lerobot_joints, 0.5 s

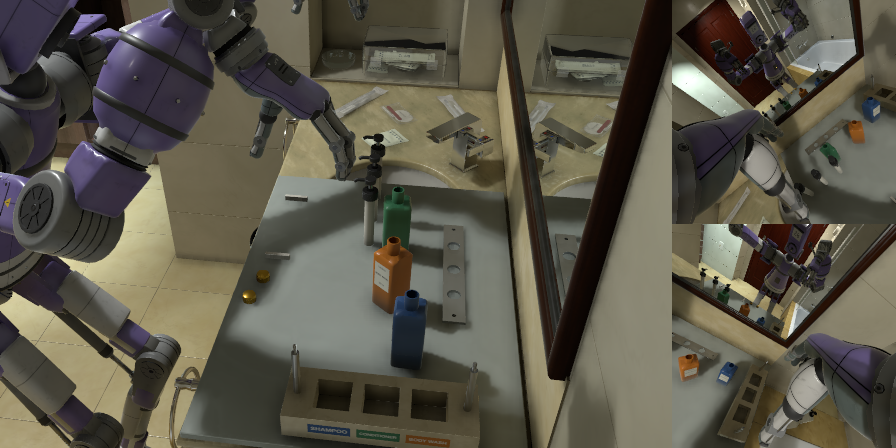R joints 125 23 -46 80 55 -113 40, 583 -123 471, 0 0 -100, 100 0 0, 96, tips 15 -12 123, 21 106 124, 4 106 125, -13 107 122. L joints 124 56 -38 92 73 -115 24, 490 344 486, 0 0 -100, -100 0 0, 96, tips 15 12 123, 21 -106 124, 4 -106 125, -13 -107 122. Torso joints 412. Base. Camera 818 -827 921, -21 77 -60, 97 26 0
{"right_j1.pos": 125.2, "right_j2.pos": 22.8, "right_j3.pos": -46.0, "right_j4.pos": 80.3, "right_j5.pos": 55.3, "right_j6.pos": -112.7, "right_j7.pos": 39.7, "right_grip.pos": 100, "right_thumb_x.pos": 14.9, "right_thumb_y.pos": -12.0, "right_thumb_z.pos": 123.1, "right_index_x.pos": 21.1, "right_index_y.pos": 105.6, "right_index_z.pos": 124.2, "right_middle_x.pos": 3.9, "right_middle_y.pos": 106.3, "right_middle_z.pos": 125.3, "right_ring_x.pos": -12.5, "right_ring_y.pos": 106.7, "right_ring_z.pos": 121.6, "left_j1.pos": 123.9, "left_j2.pos": 56.1, "left_j3.pos": -38.1, "left_j4.pos": 91.9, "left_j5.pos": 72.7, "left_j6.pos": -114.8, "left_j7.pos": 24.3, "left_grip.pos": 100, "left_thumb_x.pos": 15.0, "left_thumb_y.pos": 12.0, "left_thumb_z.pos": 123.1, "left_index_x.pos": 21.1, "left_index_y.pos": -105.7, "left_index_z.pos": 124.2, "left_middle_x.pos": 4.0, "left_middle_y.pos": -106.2, "left_middle_z.pos": 125.3, "left_ring_x.pos": -12.5, "left_ring_y.pos": -106.9, "left_ring_z.pos": 121.5, "t1.pos": 411.6, "forward.pos": 0.0, "left.pos": 0.0, "turn_left.pos": 0.0}

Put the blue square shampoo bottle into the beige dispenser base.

{"right_j1.pos": 125.3, "right_j2.pos": 22.8, "right_j3.pos": -46.0, "right_j4.pos": 80.2, "right_j5.pos": 55.3, "right_j6.pos": -112.6, "right_j7.pos": 39.6, "right_grip.pos": 100, "right_thumb_x.pos": 14.9, "right_thumb_y.pos": -12.0, "right_thumb_z.pos": 123.1, "right_index_x.pos": 21.1, "right_index_y.pos": 105.6, "right_index_z.pos": 124.3, "right_middle_x.pos": 3.9, "right_middle_y.pos": 106.3, "right_middle_z.pos": 125.3, "right_ring_x.pos": -12.6, "right_ring_y.pos": 106.7, "right_ring_z.pos": 121.6, "left_j1.pos": 124.0, "left_j2.pos": 56.1, "left_j3.pos": -38.1, "left_j4.pos": 91.8, "left_j5.pos": 72.7, "left_j6.pos": -114.8, "left_j7.pos": 24.2, "left_grip.pos": 100, "left_thumb_x.pos": 15.0, "left_thumb_y.pos": 12.0, "left_thumb_z.pos": 123.1, "left_index_x.pos": 21.1, "left_index_y.pos": -105.7, "left_index_z.pos": 124.2, "left_middle_x.pos": 4.0, "left_middle_y.pos": -106.2, "left_middle_z.pos": 125.3, "left_ring_x.pos": -12.5, "left_ring_y.pos": -106.9, "left_ring_z.pos": 121.5, "t1.pos": 411.7, "forward.pos": 94.6, "left.pos": -33.9, "turn_left.pos": 3.8}
